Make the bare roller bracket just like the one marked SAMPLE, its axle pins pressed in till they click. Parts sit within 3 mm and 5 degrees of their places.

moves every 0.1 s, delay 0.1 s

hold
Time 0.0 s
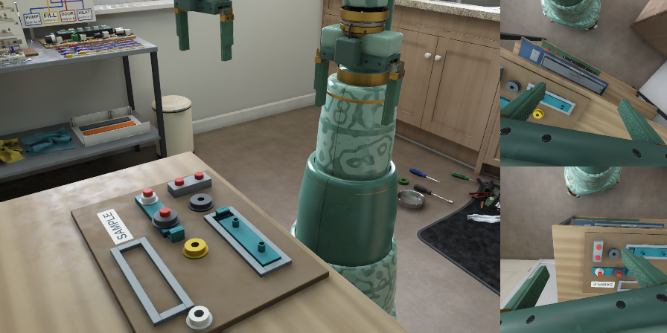C528 R479556468500600500575500433110e516502531 L542567417499600500575501433110e601503458

Re496500503
Re489501507
Re484501509
hold
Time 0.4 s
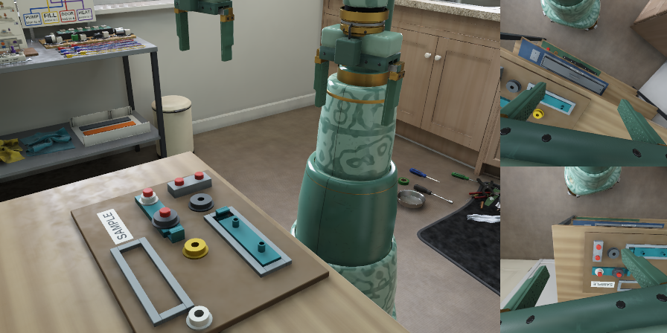C528 R479557468500600500575500433110e513503533 L542567417499600500575501433110e601503458

hold
hold
hold
hold
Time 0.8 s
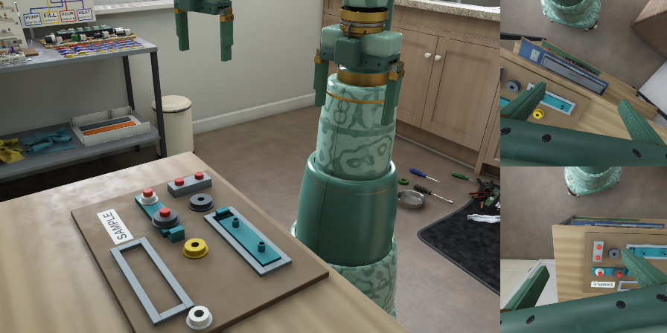C528 R479556468500600500575500433110e512503533 L542567417499600500575501433110e601503458

hold
B501500499
B504501492
B509503481
B515506470
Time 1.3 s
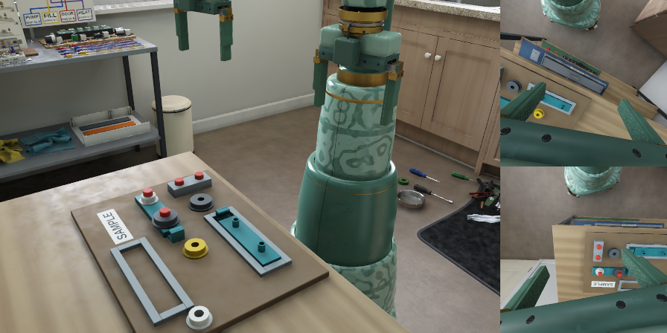C528 R477556469500600499573500432110e511503533 L539567416499600500573501432110e599503455

B520508460
R499500498 B525508451
B528509445
B529510442
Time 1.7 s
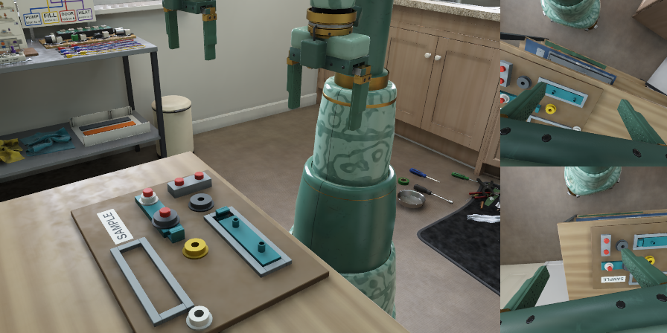C528 R468556472500600500563500422110e510503531 L521567411499600500563501422110e586503443

L500499501 B530510441
B529509443
B526508448
B522507456
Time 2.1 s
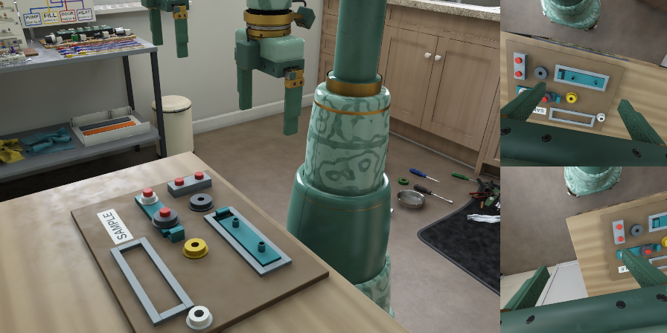C528 R457556478500600500550500413110e508503530 L500567409499600501550501413110e569503430

B518506465
B512504476
B506502488
hold
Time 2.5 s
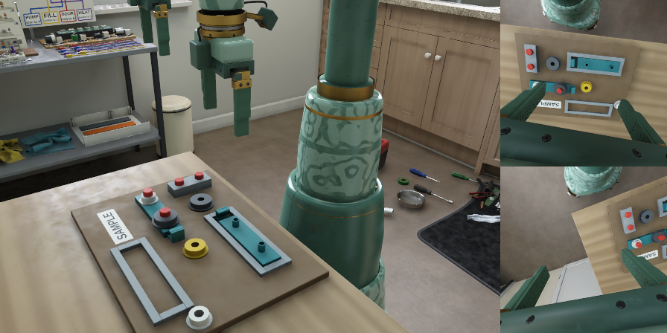C528 R452557481500600500543500410110e507503529 L490567410500600501543501410110e560503425

hold
hold
hold
hold
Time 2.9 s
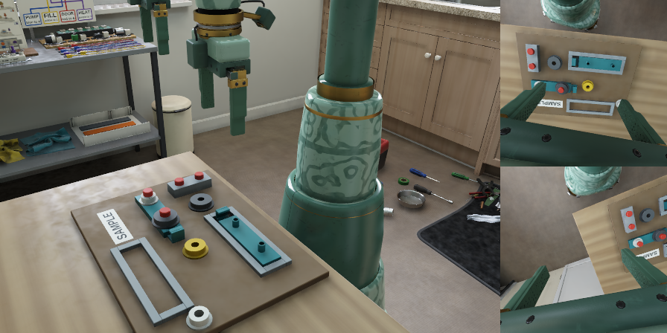C528 R452556482500600500543500410110e507503529 L490567410499600501543501410110e560503425

R500497500 L495494508500504500460
R501493500 L490488517500508500460
R501492501 L485481527500513500460
R500493501 L481478532500517500479
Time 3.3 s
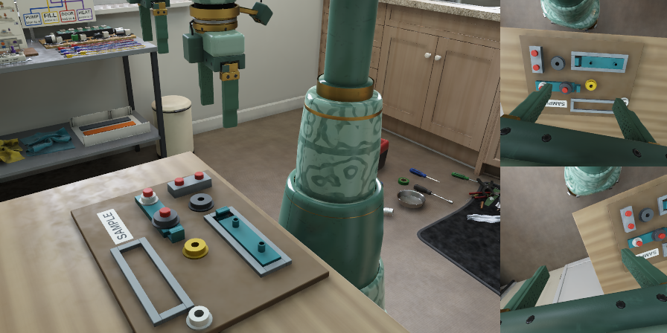C528 R452555481500600499543500410110e508503528 L487564415499600501536501407070e558503428

R499493501 L480477532500518500500
R499492500 L481479530500518499500
R500492500 L485482525500515500500e485495503
R501493500 L490487518500511500500e490496494
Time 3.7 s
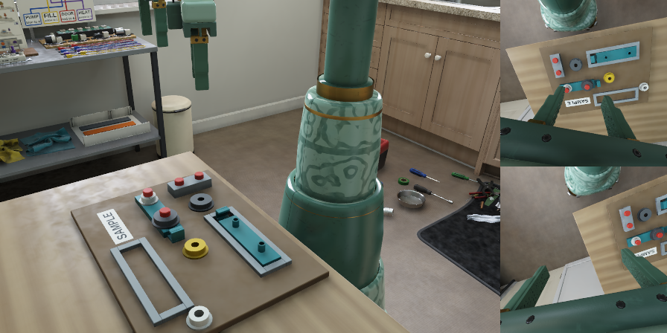C528 R452552482500600499543500410110e509503527 L479555428500600501511501401056e551501432

R501495500 L495493508e495498494
L499498503500502500500
hold
hold
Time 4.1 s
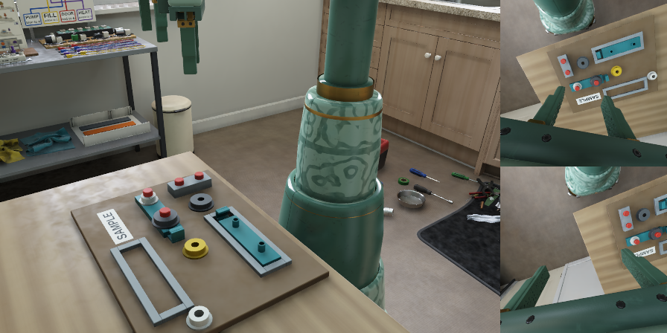C528 R452550482500600500543500410110e509503527 L477552431499600500503500400056e550501431

L500500500
R501502500 L500503500
R501507500e500508500 L500507500e499507499
R500513500e500514500 L500512500e500514500
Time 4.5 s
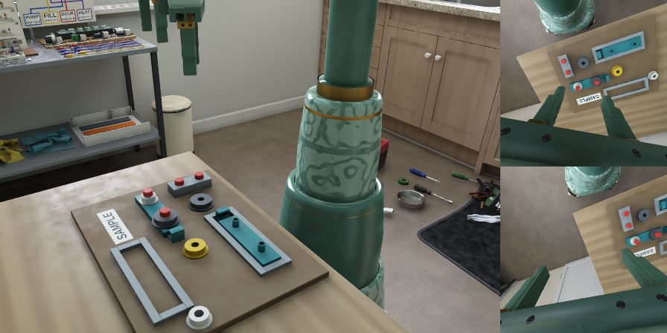C528 R452552482500600500543500410110e509503527 L477554431499600500504500400056e550501430

R500518500e500520500 L501518500e500520501
R500521500e499521500 L500522500e500521500
R500526500e499522502 L500526500e500522498
R500526500e499522502 L500525500e500521498
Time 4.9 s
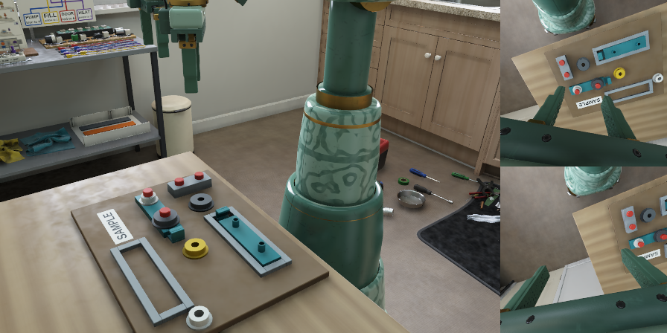C528 R452562482500600500543500410110e509512527 L477564431499600500504500400056e550510430

R500522500e500521501 L501523500e500521499
R501521500e500521500 L501521500e500521500
R501521500e500521500 L501521500e500521500
R500520500e500521500 L500520500e499521500
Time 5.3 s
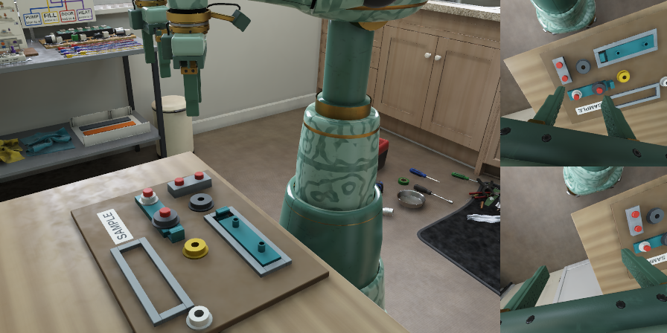C528 R452570482500600500543500410110e508521528 L477572431499600500504500400056e550519430

R500520500e500521500 L500521500e499521500
R500520500e500522500 L500520500e499521500
R500521500e500522500 L501521500e500521500
R500520500e500521500 L501520500e500522500
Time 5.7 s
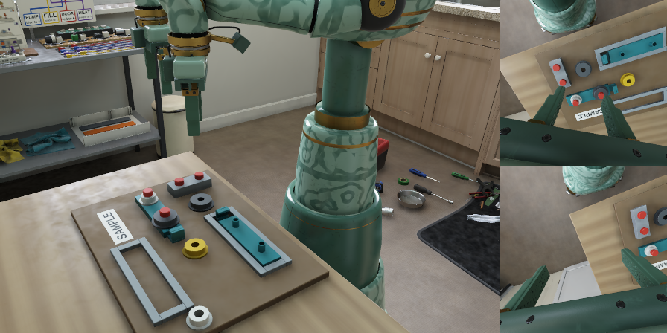C528 R452580482500600500543500410110e508530528 L477582431500600500504500400056e550528430

R501521500e500522500 L500521500e499521500
R501522500e500522500 L500521500e499521500
R500521501e500522499 L500520500e499521501
R500519501e500521499 L500520500e500522501
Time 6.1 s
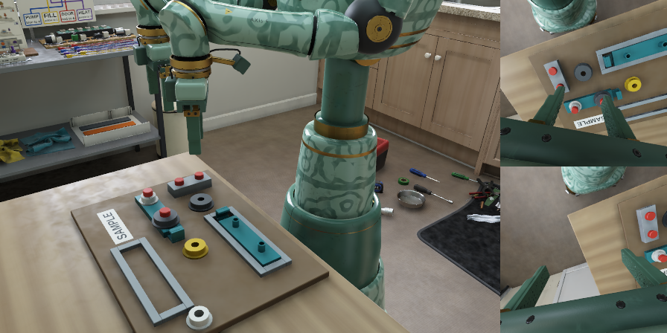C528 R452588482500600500543500410110e508539527 L477590431500600500504500400056e550537430

R500520500e500522500 L500521500e500522500
R501522500e500522500 L501522500e500522500
R500521500e500522499 L501520500e500522500
R500521500e500522499 L500520500e499522500
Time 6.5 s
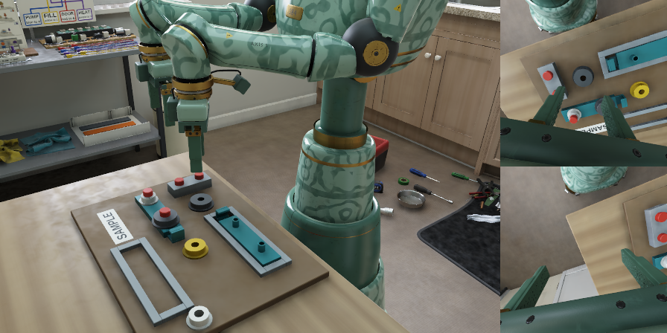C528 R452597482500600500543500410110e509548527 L477599431500600500504500400056e550546430

R500521500e500522499 L500521500e499522500
R501518500e500522499 L500519500e499522501
R501513500e501521497 L500513501e499521502
R500508500e501514498 L500508501e499514502
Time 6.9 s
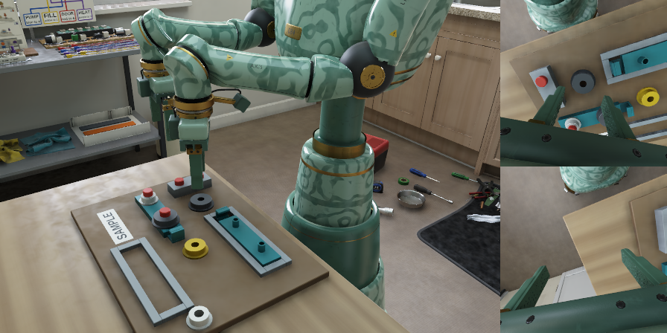C528 R452605482500600500543500410110e509557527 L477607431499600500504500400056e550555430

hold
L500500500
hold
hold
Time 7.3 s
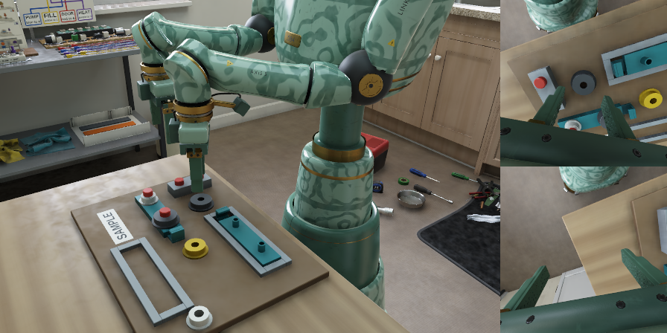C528 R452605482500600500543500410110e509558527 L477607431499600500504500400056e550556431

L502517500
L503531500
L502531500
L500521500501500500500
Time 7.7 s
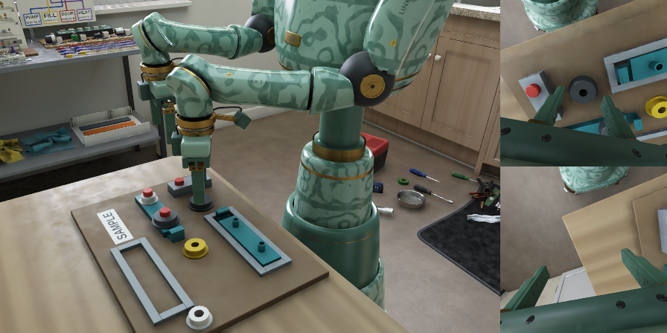C528 R452605482500600500543500410110e509558527 L478616431500600500504500400056e550556428

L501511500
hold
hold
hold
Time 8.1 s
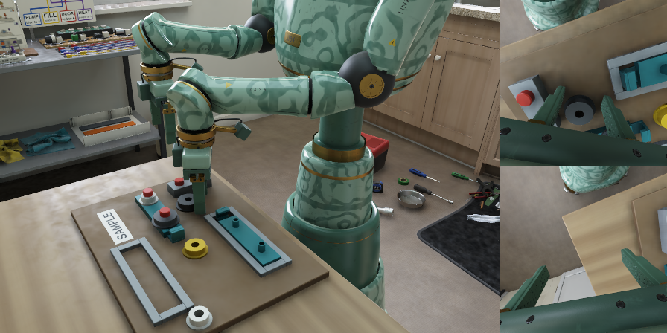C528 R452605482500600500543500410110e509558527 L478619431500600501504501400056e550556427

L497499499500508500500
L493498497500516500500
L491498497500520500500
L492499498500520500500
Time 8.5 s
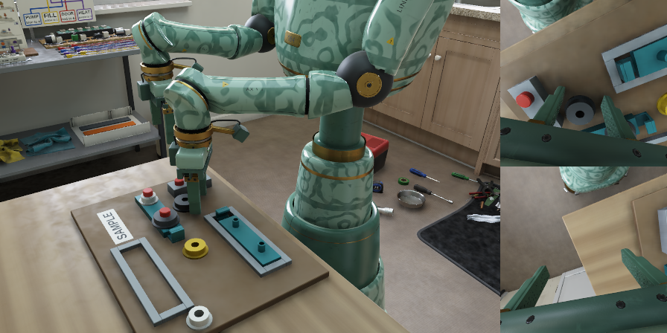C528 R452605482500600500543500410110e509558527 L475619430500600501482501402056e547555425

L492499500500520501500
L493500501500520501500
L493501502500520500500
L494502502500518500500
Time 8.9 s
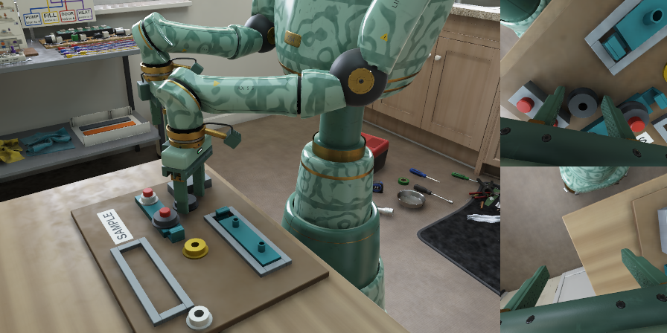C528 R452605482500600500543500410110e509558527 L473619431500600501457500410056e544553422

L495500502500511500500
L499500501500504500500
hold
hold
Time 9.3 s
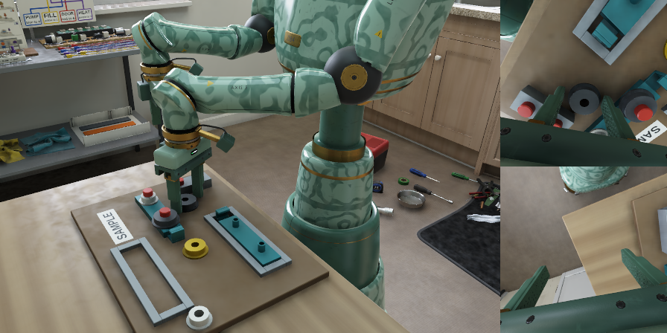C528 R452605482500600500543500410110e509558527 L471619431500600501448500414056e542553421

L498500501500500500494
L496500501
hold
hold
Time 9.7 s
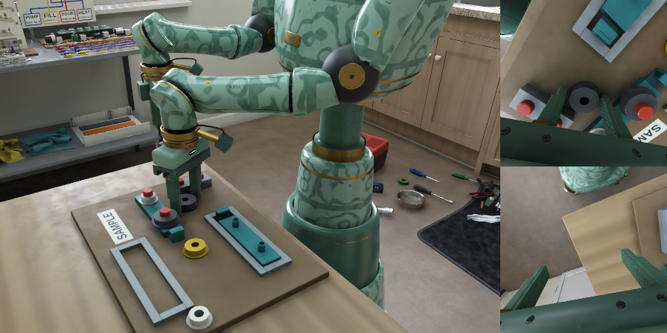C528 R452605482500600500543500410110e509558527 L470619431500600501448500414050e541552421

hold
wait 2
L500499500500500500460
L500499500500500500460
L500500500500500500460
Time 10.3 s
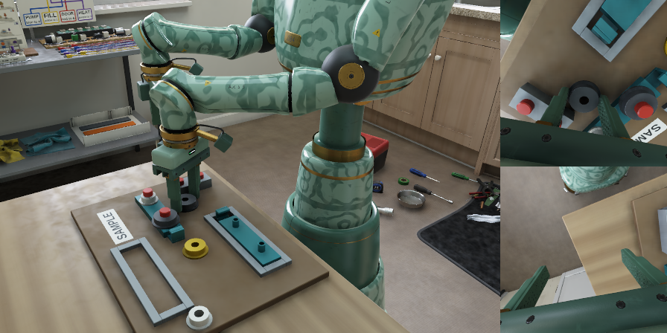C528 R452605482500600500543500410110e509558527 L470619431500600501448500414040e541552421

L501500500501500500490
L501498500500500500490
L501488500500500500490
L502476499
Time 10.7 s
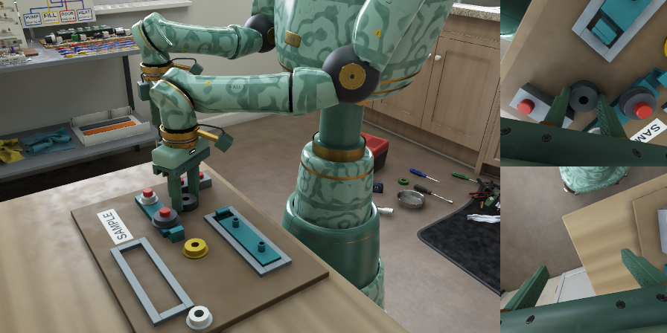C528 R452605482500600500543500410110e509558527 L470617431500600501448501414040e542552421

L512471489
L525473479500498500500
L536483470500497500500
L541493465500496499500e539508481
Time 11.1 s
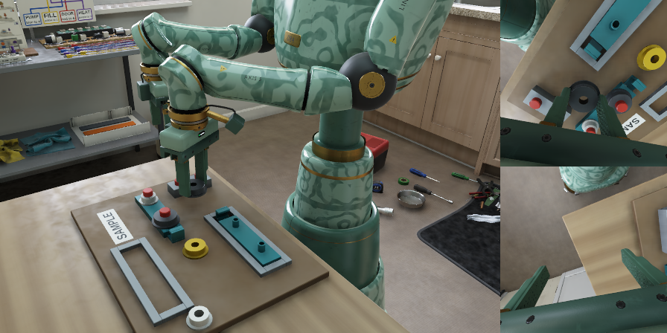C528 R452605482500600500543500410110e509558527 L479607424498600501450500413040e552556418

L541499464500495499500
L537502468500495499500
L526508477
L515513487499498499500
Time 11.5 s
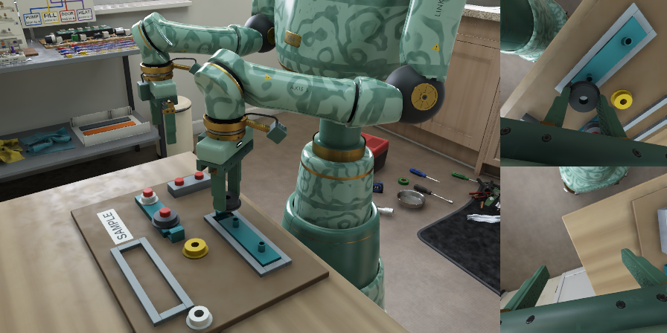C528 R452605482500600500543500410110e509558527 L494608411499600501455501411040e566557411

L507510494
L502504498500499500500
hold
hold
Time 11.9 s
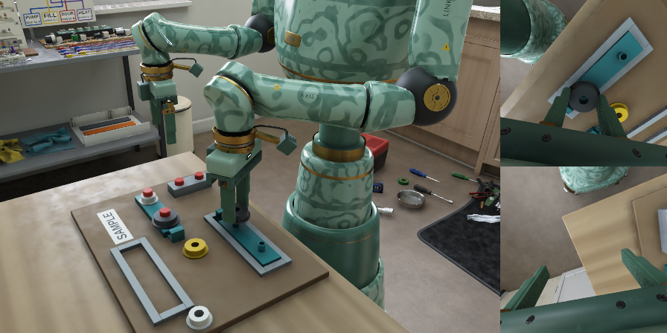C528 R452605482500600500543500410110e509558527 L495611410500600501457501410040e568557410

L500503501
L500507501
L500509500
L500507500
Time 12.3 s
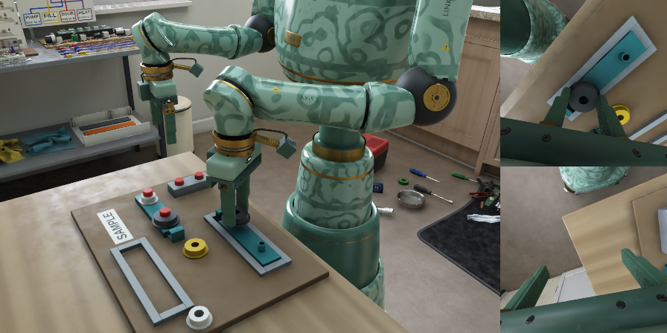C528 R452605482500600500543500410110e509558527 L495613410500600501457501410040e568557410

hold
hold
L500500500
hold
hold
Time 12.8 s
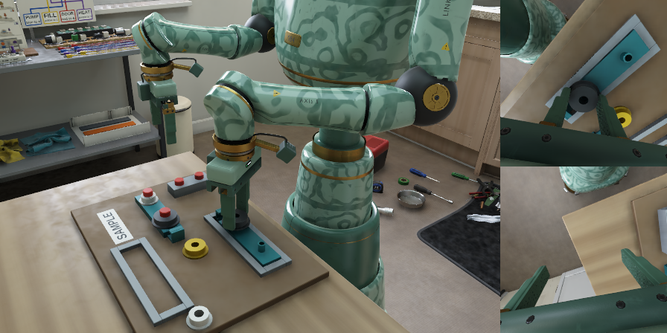C528 R452605482500600500543500410110e509558527 L495614410500600501457501410040e568557410

L500503500
L500507500
hold
hold
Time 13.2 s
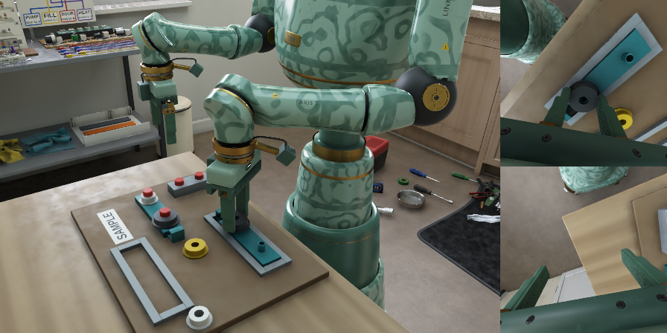C528 R452605482500600500543500410110e509558527 L495616410500600501457501410040e568557410

hold
L501500500500500500516
hold
hold
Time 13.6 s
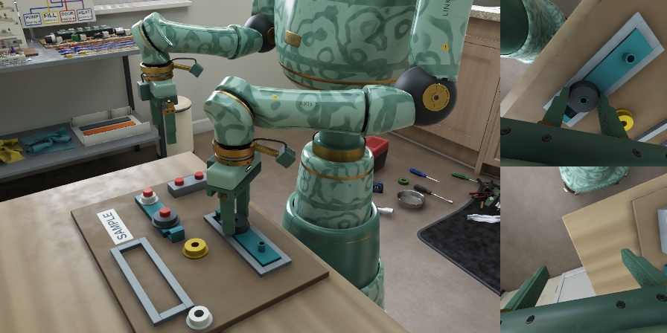C528 R452605482500600500543500410110e509558527 L495616410499600501457501410056e568557410

hold
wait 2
L499487497
L498476491
L494477475
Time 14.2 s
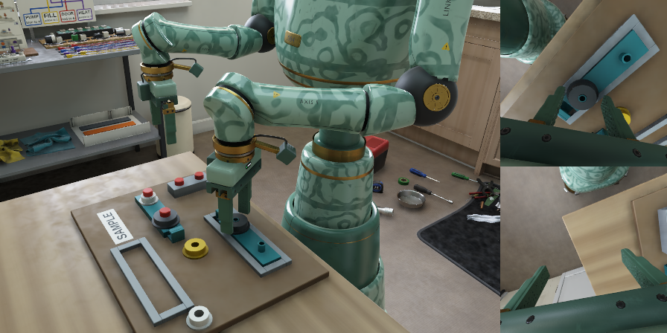C528 R452605482500600500543500410110e509558527 L495611408499600501457501410056e568557409

L490486458500502500500
L488493447500503500500
L487497443500504500500
L487498443500504500500
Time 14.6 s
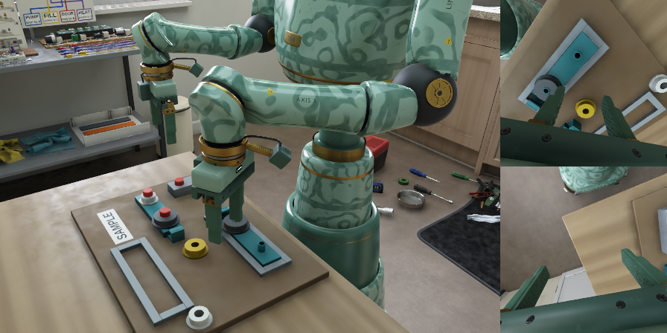C528 R452605482500600500543500410110e509558527 L490608388500600501453501412056e562552399

L488498444500504500500
L488499447500504500500
L489500451500504501500
L492503462499503501500
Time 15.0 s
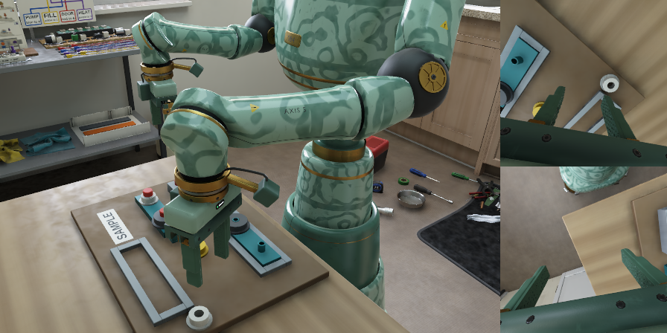C528 R452605482500600500543500410110e509558527 L485608364500600502448501415056e553545390

L495505474499502500500
L498505489
hold
hold
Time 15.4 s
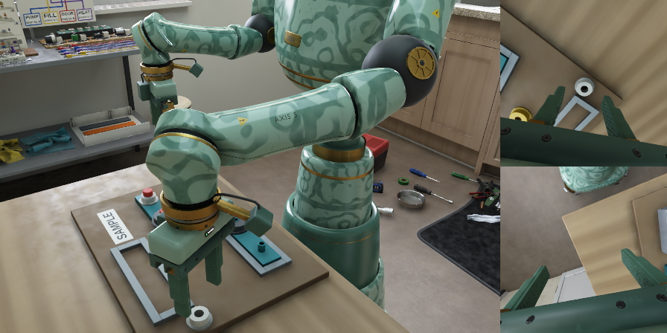C528 R452605482500600500543500410110e509558527 L484610359500600501447501416056e549541388

hold
L499513500500500501486
L498524500
L499524500499501500500
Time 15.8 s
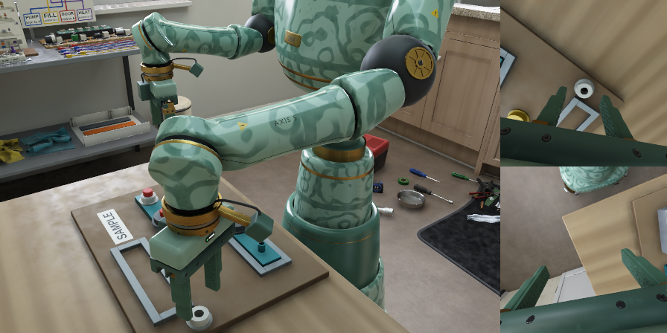C528 R452605482500600500543500410110e509558527 L484615359499600501447501416042e547541389

L500516500
L501509500
hold
hold
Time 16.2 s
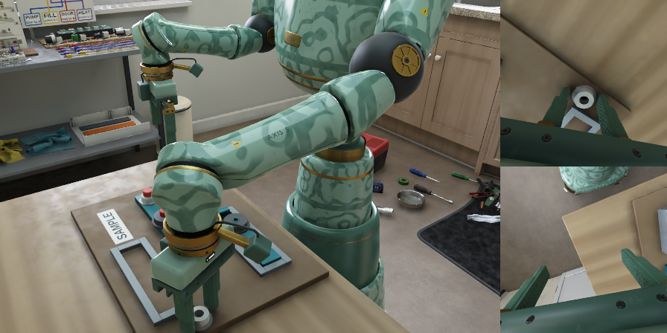C528 R452605482500600500543500410110e509558527 L484619359500600500446500416042e545541389

L500499500
hold
hold
hold
L499499501
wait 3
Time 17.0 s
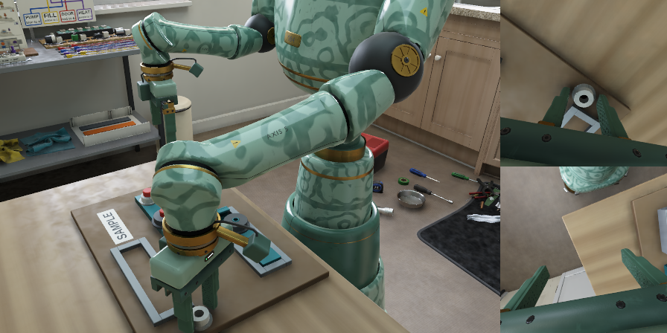C528 R452605482500600500543500410110e509558527 L483619359500600500446500416042e545541389

L501500500500500500460
L501500500500500500460
L500500500500500500460
L500500500500500500490
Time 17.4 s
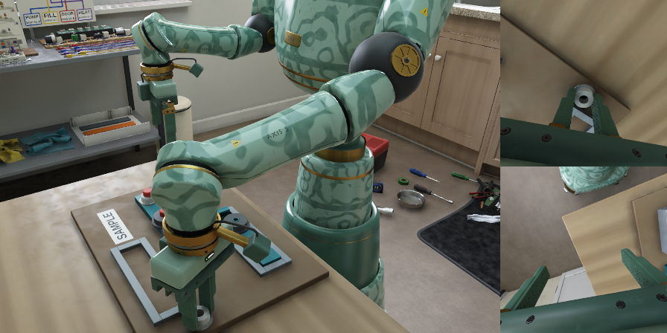C528 R452605482500600500543500410110e509558527 L483619359500600500446500416026e545541389

L500493500500500500490
L501482500500500500490
L505473506500498500500
L512471518500495500500
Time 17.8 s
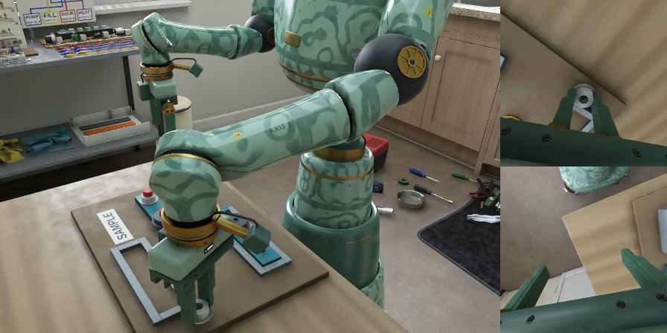C528 R452605482500600500543500410110e509558527 L485611361499600500448499415026e549542389

L519476530500492500500
L525487539501489500500
L529497543501487499500
L530501545501486499500
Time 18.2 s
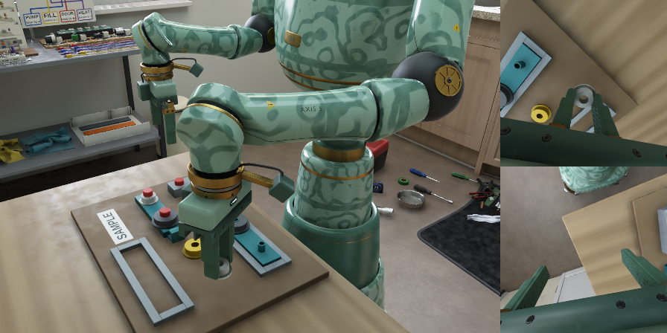C528 R452605482500600500543500410110e509558527 L495606376499600500462499408026e564550393

L528501543501486499500e531516524
L527501541501486499500
L522505533501488499500
L514512521500490500500
